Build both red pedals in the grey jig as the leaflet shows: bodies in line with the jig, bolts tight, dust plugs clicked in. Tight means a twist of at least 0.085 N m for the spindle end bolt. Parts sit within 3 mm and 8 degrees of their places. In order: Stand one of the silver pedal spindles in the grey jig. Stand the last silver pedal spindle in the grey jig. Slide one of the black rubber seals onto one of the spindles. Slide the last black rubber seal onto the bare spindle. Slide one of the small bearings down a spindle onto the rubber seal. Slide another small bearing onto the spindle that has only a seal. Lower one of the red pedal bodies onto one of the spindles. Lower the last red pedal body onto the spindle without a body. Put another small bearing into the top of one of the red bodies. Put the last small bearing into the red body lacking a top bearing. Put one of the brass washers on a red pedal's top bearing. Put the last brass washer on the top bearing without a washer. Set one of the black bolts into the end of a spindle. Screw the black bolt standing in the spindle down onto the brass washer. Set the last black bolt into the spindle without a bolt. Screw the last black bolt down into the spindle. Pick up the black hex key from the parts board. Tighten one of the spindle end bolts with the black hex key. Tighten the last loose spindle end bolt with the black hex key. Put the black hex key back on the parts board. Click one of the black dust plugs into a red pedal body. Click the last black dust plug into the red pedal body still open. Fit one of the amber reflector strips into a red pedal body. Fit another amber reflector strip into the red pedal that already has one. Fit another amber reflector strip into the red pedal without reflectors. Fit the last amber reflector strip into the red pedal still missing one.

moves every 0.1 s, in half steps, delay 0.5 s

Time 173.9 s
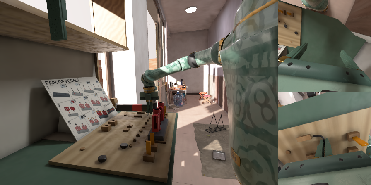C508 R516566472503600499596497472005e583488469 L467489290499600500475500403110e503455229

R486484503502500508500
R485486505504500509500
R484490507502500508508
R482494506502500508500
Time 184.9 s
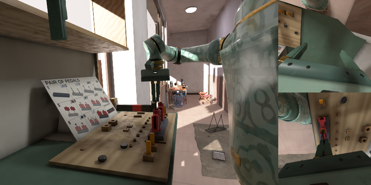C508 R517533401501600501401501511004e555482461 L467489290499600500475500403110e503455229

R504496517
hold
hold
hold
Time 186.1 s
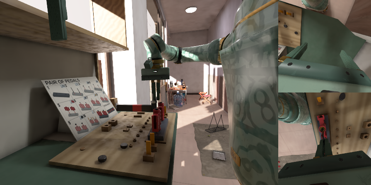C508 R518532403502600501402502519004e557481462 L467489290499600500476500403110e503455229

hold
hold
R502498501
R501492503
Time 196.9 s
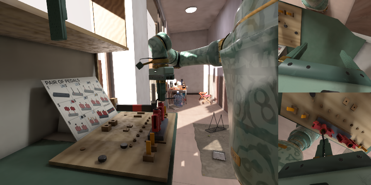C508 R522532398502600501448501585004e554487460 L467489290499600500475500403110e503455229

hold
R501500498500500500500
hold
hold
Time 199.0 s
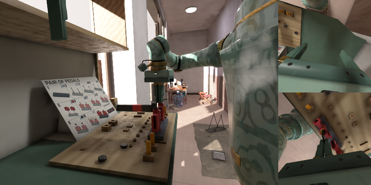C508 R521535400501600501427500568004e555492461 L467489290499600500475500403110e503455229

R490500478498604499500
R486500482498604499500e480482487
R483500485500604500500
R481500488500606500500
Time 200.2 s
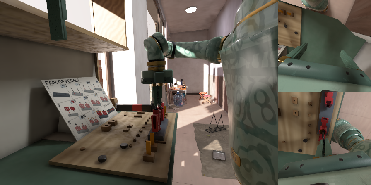C508 R516535389502600501600498503004e544473454 L467489290499600500476500403110e503455229

R492500521500604500500
R497500524502604501500
R501500524502604501500
R507500523500604500500
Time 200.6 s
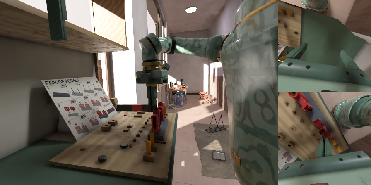C508 R512535390502600501572499431004e544468452 L467489290499600500475500403110e503455229

R511500521500600500500
R511500516501584498500
R510500511501562498500
R506500506501534498500
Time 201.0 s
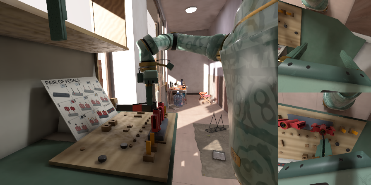C508 R510535395502600500502500400004e548462453 L467489290499600500475500403110e503455229

R503500502500512500500
hold
hold
R506500501498518499500
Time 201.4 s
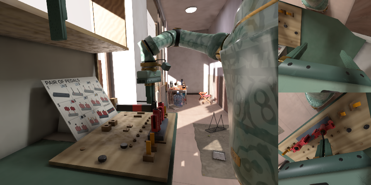C508 R512535399501600500436501423004e552458454 L467489290499600500476500403110e503455229

R510500504498536499500
R511500505500542500500
R511500505501540498500
R508502503499526497500
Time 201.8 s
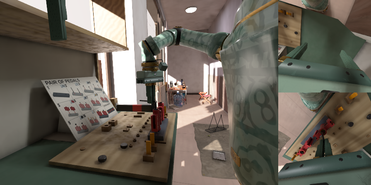C508 R512535400501600501425501434004e553456454 L467489290499600500476500403110e503455229

hold
hold
hold
R504500500500518500500
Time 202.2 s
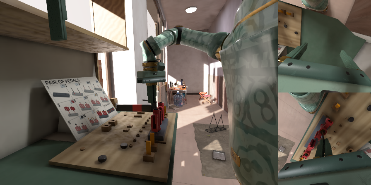C508 R513535401501600501413501450004e554455454 L467489290499600500475500403110e503455229

R509500501500536500500
R511500502498542499500
R509500501498540499500
R507500500498526499500
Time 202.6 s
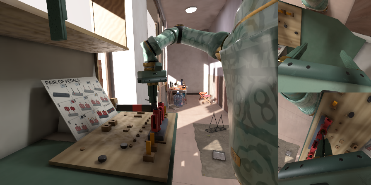C508 R514535401502600501408502460004e555454454 L467489290499600500475500403110e503455229

hold
hold
R497500498498482499500
R492500497498466499500
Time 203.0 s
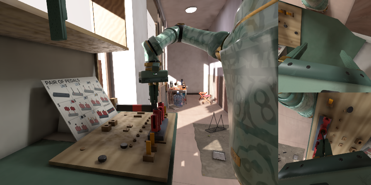C508 R516535401501600501402501480004e556452453 L467489290499600500475500403110e503455229

R494496499500476500500
R499490502500488500500
R504482505500474500500
R507478511500450500500
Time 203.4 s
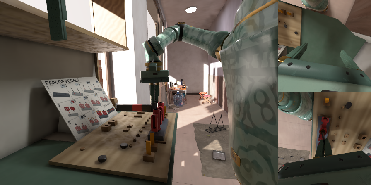C508 R516535401502600501400502490004e557452453 L467489290499600500475500403110e503455229

R510482518500428500500
R511488524500412500500
R513492525500404500500
R514494523502402501500
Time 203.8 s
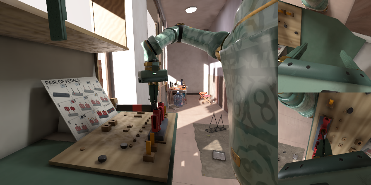C508 R515534401502600500404502473004e556453453 L467489290499600500475500403110e503455229

R513494520502402501500
R512496519500402500500
R510496518501404498500
R510496518501404498500
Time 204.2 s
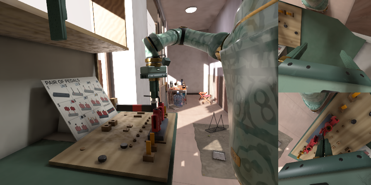C508 R517530405502600500429501430004e561457458 L467489290499600500475500403110e503455229

R510498518500402500500
R510498518500402500500
R510498518502402501500
R511498516502402501500
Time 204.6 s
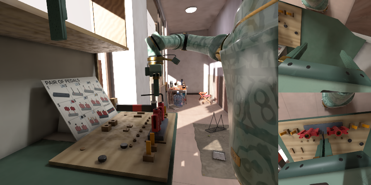C508 R519529409501600500495500400004e566464462 L467489290499600500475500403110e503455229

R511498516500404500500
R510498518500404500500
R508498517500402500500e519512507
R509498515500402500500e518510504
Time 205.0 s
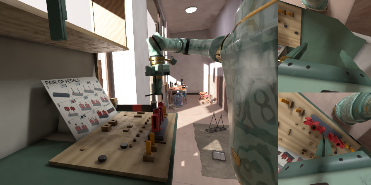C508 R521529413502600500563498423004e570470465 L467489290499600500475500403110e503455229

R511498516500402500500e518510504
R510500518500404500500
R510498518502404501500
R510498518502402501500
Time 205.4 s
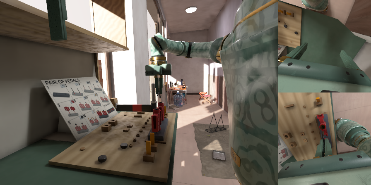C508 R523528417502600500599498485004e574474467 L467489290499600500475500403110e503455229

R511500516500402500500
R512502519500402500500
R511500521500402500500
R512500519500404500500
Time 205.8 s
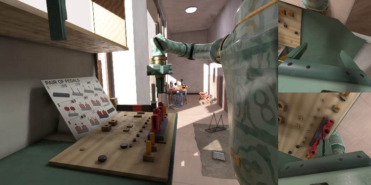C508 R525528421502600500583498555004e578477468 L467489290499600500475500403110e503455229

R512502522500404500500
R514504523500404500500
R513508525500408500500
R512512522500418500500
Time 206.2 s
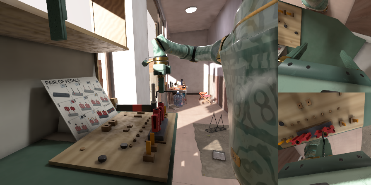C508 R527528425502600500524499597004e583480468 L467489290499600500475500403110e503455229

R509514515500444500500
R506516506500472500500
R502510501500490500500
hold
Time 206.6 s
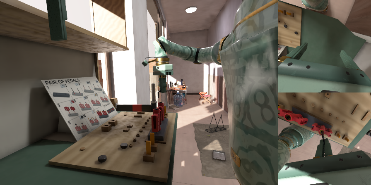C508 R530529430502600500454501589004e588483469 L467489290499600500475500403110e503455229

hold
R494500491e492494502
R487504483500498500500e482492503
R490508486
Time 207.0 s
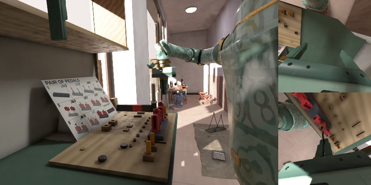C508 R532532433502600500421502561004e592484469 L467489290499600500475500403110e503455229

R496510495
R500506500499500502500
hold
hold
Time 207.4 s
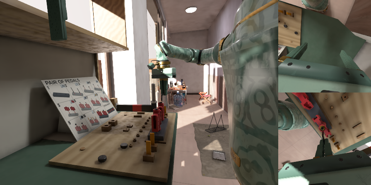C508 R531532432502600500420502560004e591484469 L467489290499600500475500403110e503455229

hold
R507500493500540500500
R514500485500582500500
R514498481501596498500
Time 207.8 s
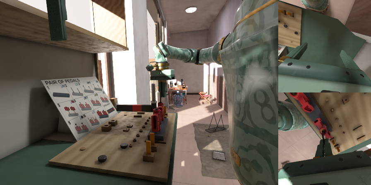C508 R530534431502600500420502559004e589484469 L467489290499600500475500403110e503455229

R510498480501596498500
R504500479500598500500
R500500477499598502500
R498500477498598499500
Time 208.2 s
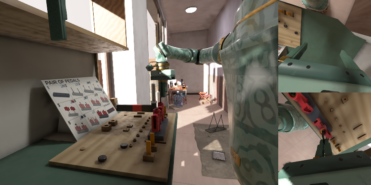C508 R530534430501600500427501568004e590484469 L467489290499600500475500403110e503455229

R494500480498596499500e481488500
R490500482500596500500
R487500483500598500500
R483500485500598500500
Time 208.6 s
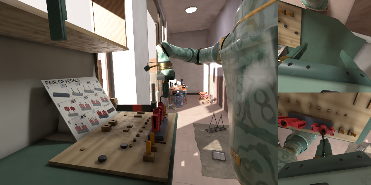C508 R532534426502600500491500600004e589483469 L467489290499600500476500403110e503455229

R480500490500596500500
R480500494500596500500
R479500496499598502500e480486497
R478500501499598502500e487486499
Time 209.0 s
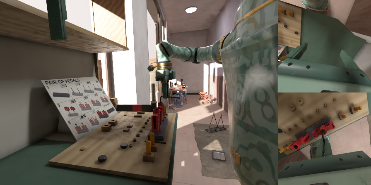C508 R531534422502600500560499580004e584481468 L467489290499600500475500403110e503454229

R481500504498596499500e488490497
R480500509498596499500e490486496
R484500511500598500500
R486500515500598500500
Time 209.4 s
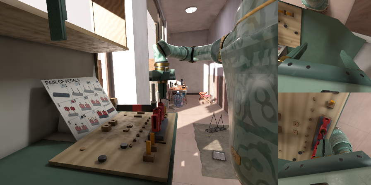C508 R527534419502600500598498519004e578480468 L467489290499600500475500403110e503454229

R488498519500596500500
R492498521500596500500
R496498521502598501500
R501498522502598501500
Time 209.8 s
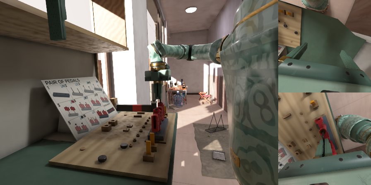C508 R522535420502600499586498449004e575477467 L467489290499600500475500403110e503455229

R503498521500596500500
R506498520498596499500
R512498519500596500500
R515498517501598498500
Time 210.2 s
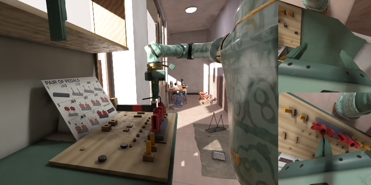C508 R519535424502600499529499404004e576475467 L467489290499600500475500403110e503455229

R518498513501594498500
R515498510500580500500
R513498506500560500500
R508498503500534500500e508494498
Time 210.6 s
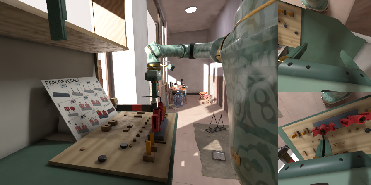C508 R520535428502600499458500409004e579475467 L467489290499600500475500403110e503455229

R504498500
hold
hold
hold
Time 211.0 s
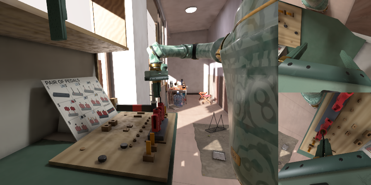C508 R523535431502600500410501456004e584476468 L467489290499600500475500403110e503455229

hold
hold
R501496498
hold
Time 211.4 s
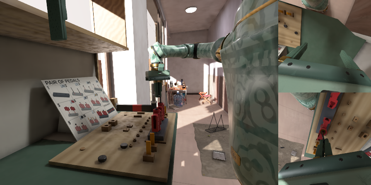C508 R524535432502600500405501470004e585475468 L467489290499600500475500403110e503455229

hold
R500498500
hold
R498500499500492500500
R495500497500474500500
R495496497500470500500
R497488498
R496486495500472500500
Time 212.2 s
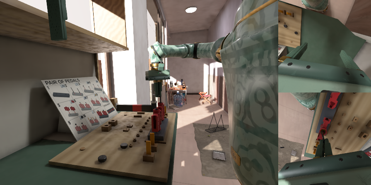C508 R524534432502600500405501470004e585475468 L467489290499600500475500403110e503455229

R489490491500434500500
R485496486500404500500
R484498481500396500500
R490500478500394500500
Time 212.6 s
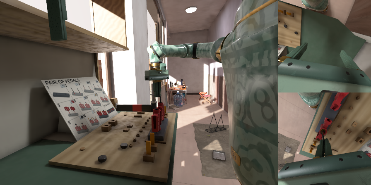C508 R523534431502600500410501456004e584475468 L467489290499600500475500403110e503455229

R496500476499394502500e483500497
R499498476499394502500e488498497
R503498476500394500500
R509500478502394501500
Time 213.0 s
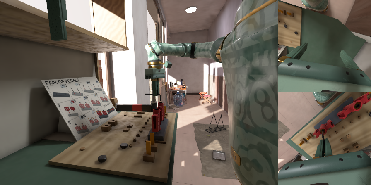C508 R520532429502600500445501416004e581474468 L467489290499600500476500403110e503455229

R513500480500394500500
R518498483500394500500
R520498487500394500500
R521500489499394502500
